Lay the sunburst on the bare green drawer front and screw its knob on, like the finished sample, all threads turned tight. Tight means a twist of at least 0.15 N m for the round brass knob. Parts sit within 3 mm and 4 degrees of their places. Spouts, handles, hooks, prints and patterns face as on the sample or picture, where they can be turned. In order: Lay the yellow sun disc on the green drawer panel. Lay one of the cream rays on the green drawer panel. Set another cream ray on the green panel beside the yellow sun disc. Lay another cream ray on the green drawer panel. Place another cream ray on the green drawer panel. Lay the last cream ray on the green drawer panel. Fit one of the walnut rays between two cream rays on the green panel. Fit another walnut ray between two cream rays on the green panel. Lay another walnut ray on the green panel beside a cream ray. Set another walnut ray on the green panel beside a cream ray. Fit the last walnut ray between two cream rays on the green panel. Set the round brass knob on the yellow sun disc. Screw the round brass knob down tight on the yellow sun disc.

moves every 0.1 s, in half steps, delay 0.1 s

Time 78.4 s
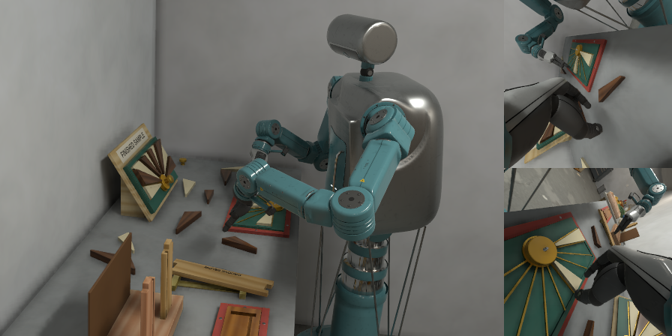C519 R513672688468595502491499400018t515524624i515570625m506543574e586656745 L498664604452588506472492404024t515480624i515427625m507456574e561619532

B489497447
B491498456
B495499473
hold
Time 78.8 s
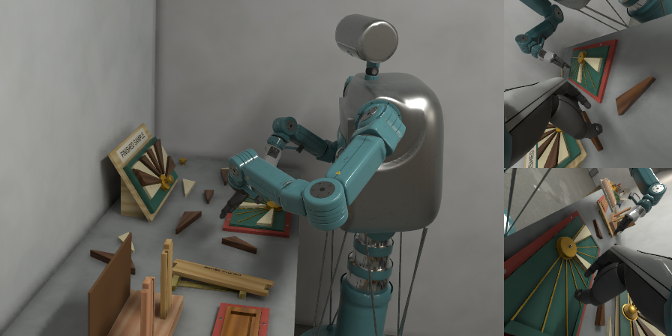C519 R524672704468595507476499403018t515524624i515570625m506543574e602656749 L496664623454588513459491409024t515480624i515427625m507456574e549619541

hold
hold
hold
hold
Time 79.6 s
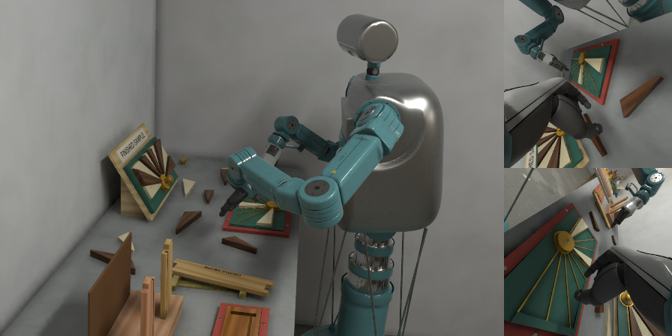C519 R518671706468594512463500407024t515520624i515574625m506543574e598657745 L496664623454588513458491410024t515480624i515427625m507456574e549619541

R438498517504538507500t500482500i500517500
R438500517506536506500e466510460
R438502517506536506500
R438500517504538507500
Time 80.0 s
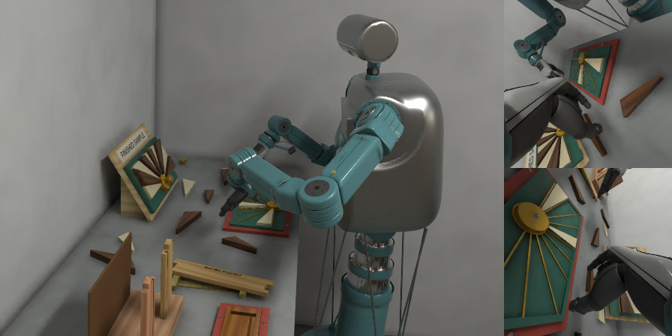C519 R505671710469592524439500421052t515501625i515592626m506543574e590659737 L496664623454588513458491410024t515480624i515427625m507456574e549619541

R439500518506538506500
R438500517505538504500e455496476
R438500517505538504500e449488496
R438500517508538505500e445482505
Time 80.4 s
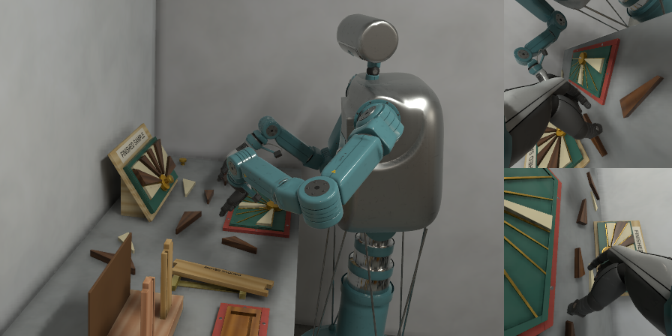C519 R491671714475590535419500441054t515500624i515593625m506543574e580658732 L496664623454588513458491410024t515480624i515427625m507456574e549619541

R436500518508536505500e442480497
R436500518507536503500e440476497
R438500517505538501500e434470500
R438502517507538503500e433464501
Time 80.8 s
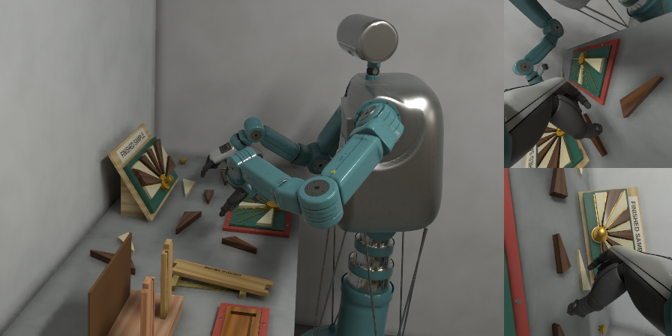C519 R478671718484588545406501466054t515500624i515593625m506543574e567653732 L496664623454588513458491410024t515480624i515427625m507456574e549619541

R436506518507536503500e432460496
R439514518505536501500e434456491
R451526516505528501500e452466482
R467534511504518502500e473482479
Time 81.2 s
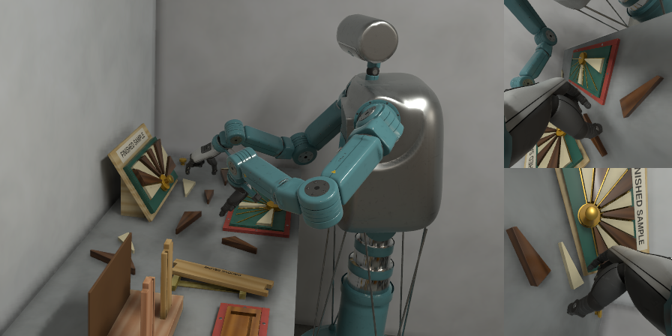C519 R465673722497585552400501493054t515500624i515593625m506543574e554644730 L496664623454588513458491410024t515480624i515427625m507456574e549619541

R484526505501510502500
hold
hold
R502500499
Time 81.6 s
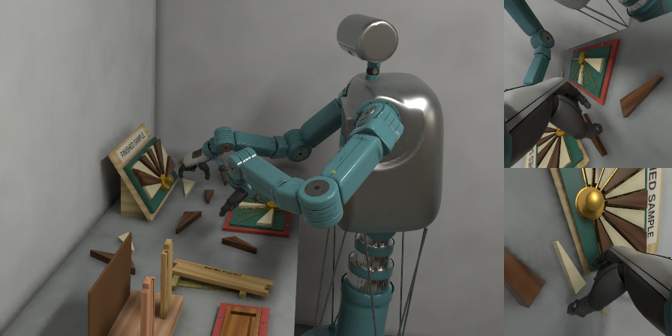C519 R462677723500585553400500500054t515500624i515593625m506543574e552643728 L496664623454588513458491410024t515480624i515427625m507456574e549619541

R500504500 L497500499500498500500
R497520499 L486500499499486494500
R496536498 L473502498496472489500
R497538499 L466502497496466486500
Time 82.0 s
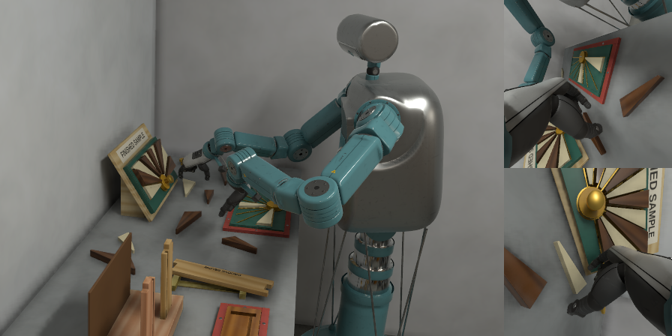C519 R462680723500585553400500499054t515500624i515593625m506543574e552644727 L494664623456589509464492407024t515480624i515427625m507456574e548619542

R500528500t500502500i500497500 L463502497496464486500
R500518500t500504500i500495500 L465502496498464485500
R499510498t500505500 L465502496499466487500
Rt500504500i500495500 L465502496499466487500
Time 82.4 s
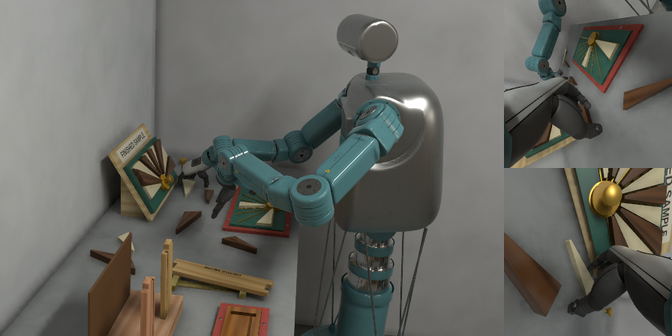C519 R461685723500585553400500499049t515502624i515589625m506543574e553644726 L487665621465594497489492401024t515480624i515427625m507456574e544620546

Rt500504500i500495500 L465502496501466486500
Rt500504500i500495500 L464502494502464487500
Rt500504500i500495500 L464502494502464487500
Rt500504500i500495500 L464504494503466486500
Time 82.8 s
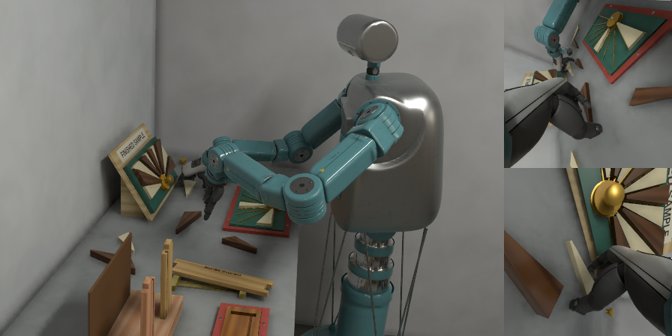C519 R461686723500585553400500499042t515507624i515584625m506543574e553644726 L479665620477597489514493401024t515480624i515427625m507456574e540621550

Rt500504500i500495500 L465504496506466487500
Rt500504500i500495500 L464502494506466487500
Rt500504500i500495500 L464502494504466488500
Rt500504500i500495500 L465502493507466489500
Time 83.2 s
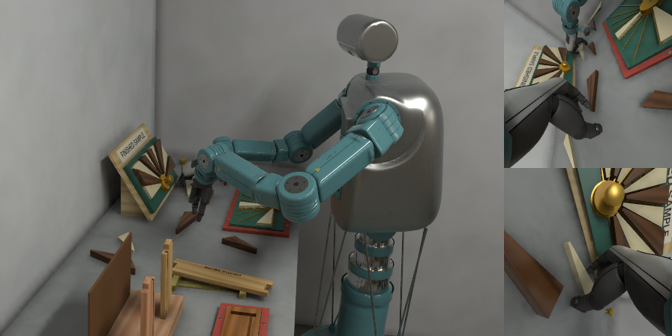C519 R461685723500585553400500499035t515511624i516578626m506543574e553644726 L472666619490599489538494408024t515480624i515427625m507456574e537621555

Rt500504500i499495500 L465504493507464489500
Rt500504500i499495500 L465504493508464490500
Rt500504500i500495500 L465502493508466490500
Rt500504500i500494500 L464502491511466491500
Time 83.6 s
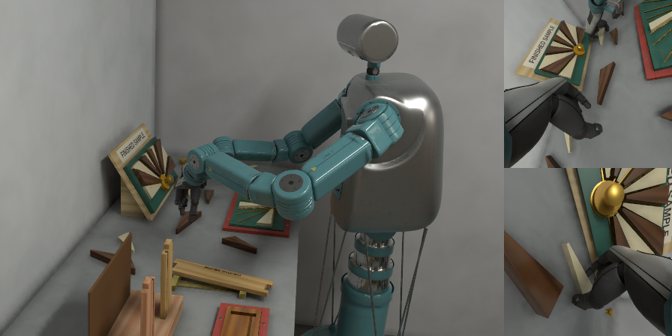C519 R461686723500585553400500499027t515516624i515572626m506543574e553644726 L465667617501600494561494421024t515480624i515427625m507456574e534622558

Rt500505500i500494500 L465504493511466491500
Rt500505500i500494500 L467504492511466491500
Rt500505500i500494500 L467502492512466493500
Rt500501500i500497500 L466504490512464493500
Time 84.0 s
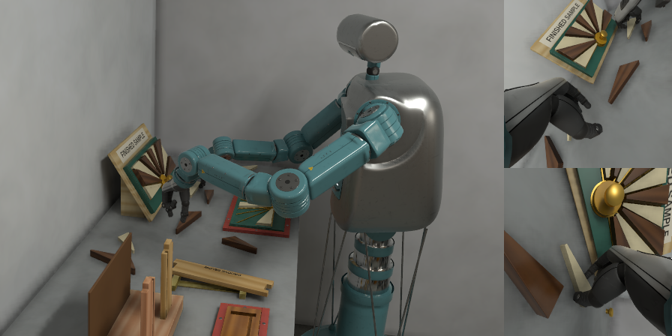C519 R461686723500585553400500499020t515520625i515567626m506543574e553644726 L458667616509600504578495438024t515480624i515427625m507456574e533622562

Rt501505499i501494498m500500499 L466504490511464496500
Rt501509498i502491497m500500497 L467504492511464496500
Rt501512498i502489497 L467504492514466496500
Ri501490497m500500497 L467504492514466496500
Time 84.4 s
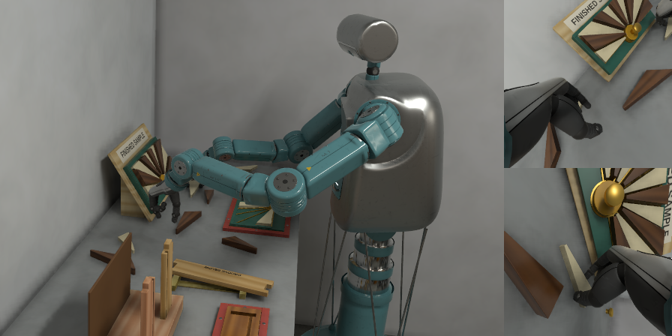C519 R461685723500585553400500499019t515521624i516565625m506544572e553644726 L451668615511598516592496461024t515480624i515427625m507456574e531623565

R500498500i501489497m500500497 L469504491513466499500
R503482501m500500497 L470504493513466499500e499502505
R509464499m500500497 L469504491513464499500e497502507
R526446496500496500500 L469504491514464501500e498504508
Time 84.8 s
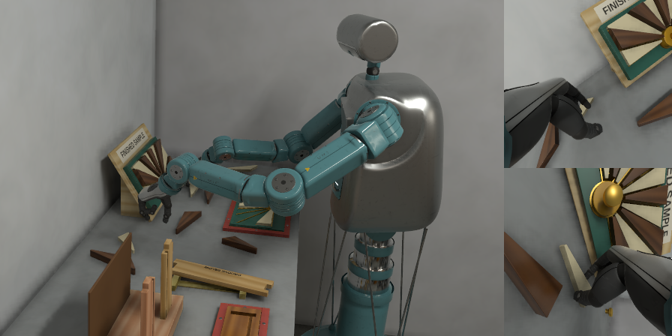C519 R462683723499585553400500499018t515521624i515565625m506544569e553644727 L444669613507596528599497485024t515480624i515427625m507456574e531624567

R547440493502492499500m500500497e524510539 L470504493514466501500
R575454490502488499500e543520549 L472504492514466503500
R597476486502484499500 L470504493514464503500
R606490483502482499500m500500497 L470506493514464503500
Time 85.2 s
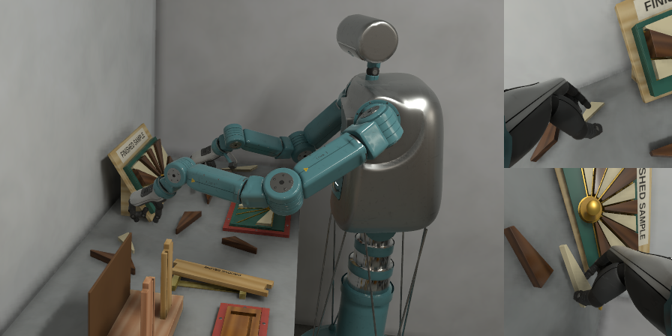C519 R474672721495584553400500492018t515521625i515565625m506544566e562649736 L437670612497592539599498511024t515480624i515427625m507456574e530626569

R608498482502482499500 L472508492512466504500
R608502482502482499500 L473512493513466506500
R611502482502482499500t501512498m500501499 L473518493511466507500
R611504482503482498500 L476530496509470506500
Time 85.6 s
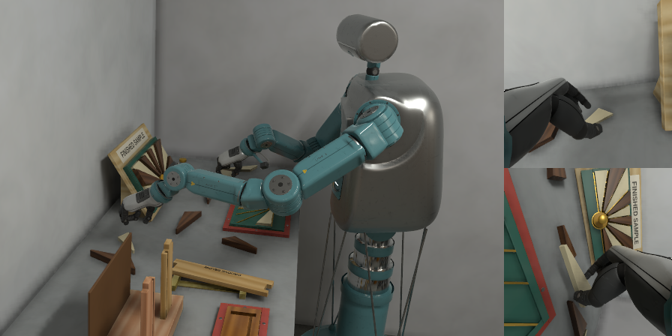C519 R497672717487584553402499478018t515521625i515565625m506544563e579654744 L430672610483587546593499536024t515480624i515427625m507456574e530628574

R606508483502482499500e576500541 L482536497508478505500
R591516485502484499500 L489524497504488502500
R573526489502488499500
R547532493502494499500
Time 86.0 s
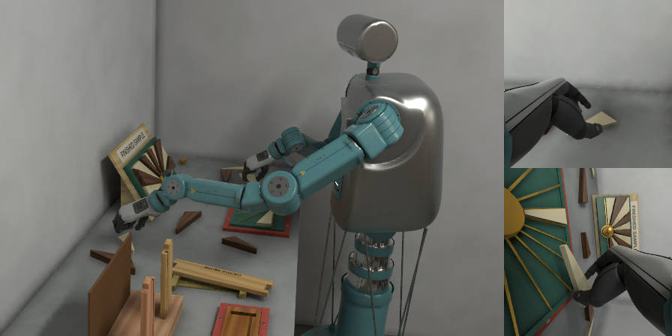C519 R517674714481583552406500466019t515521625i515565625m506545563e594654752 L426677610475585547588500548024t515480624i515427625m507456574e530629578

R524530497500496500500 L500502500
R509520499 L500502500
hold
hold
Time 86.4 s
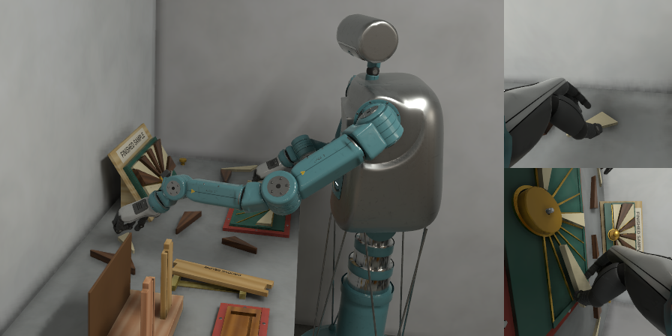C519 R522679713479583552407499463019t515521625i515565625m506545563e599653753 L426677610475585546588500548024t515480624i515427625m507456574e530630578

hold
R495506499499498498500 L497520499
R492512498498496497500 L497538499
R495512499 L498538501
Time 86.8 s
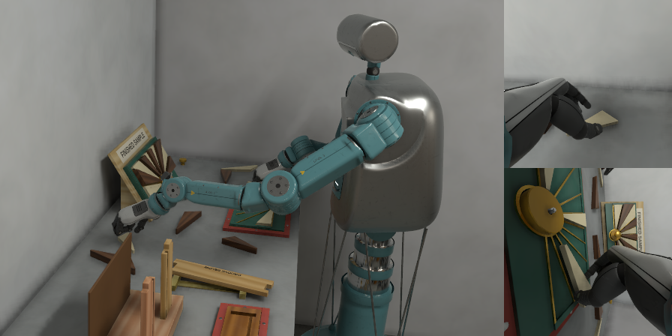C519 R521680713480584551407500462019t515521625i515565625m506545563e598653753 L426681609475585546588500548024t515480624i515427625m507456574e530630580

R501508497 L499528498t500497500i500502500
R504504491 L500516500t500494500i500504500
R505502485 L498510501
R507502484 Lt500495500i500504500
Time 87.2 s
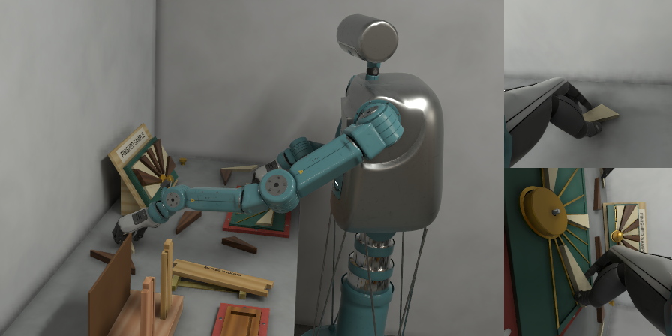C519 R521681711480584551408501462019t515521624i515565625m506545563e598654752 L426685609475585546588500548018t515476625i515430625m507456574e529630582

R507502484 Lt500495500i500504500
R506500487 Li500504500
R504500491 Lt500495500i500504500
R501500497498500501500 Lt500499500i500501500
